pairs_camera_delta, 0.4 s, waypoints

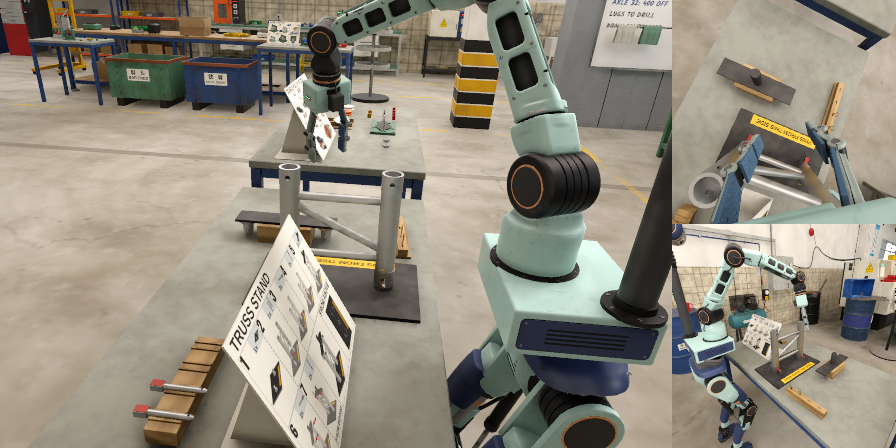R -21 -188 1208, 0 74 67, 85 -36 39, 75. Base. Camera 671, 4 -91 -42

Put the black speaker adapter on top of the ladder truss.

position x=-38 y=-14 z=+109 rotation rx=+0.1 ry=-25.6 rz=-3.2 | base forward=+0 left=+0 turn_left=+0.0
